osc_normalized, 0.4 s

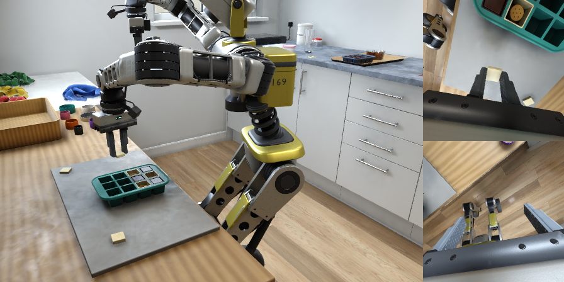R 353 -196 297, 0 0 -100, 0 -100 0, 110. L 421 131 69, 0 0 -100, 84 54 0, 26. Base. Camera 298 1092 480, -14 -91 -38, -99 16 -1

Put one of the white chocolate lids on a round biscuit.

[0.000, 0.000, 0.000, 0.000, 0.000, 0.000, -1.00, -0.193, 0.418, 0.011, -0.004, -0.002, -0.190, 0.58, 0.000, 0.000, 0.000]
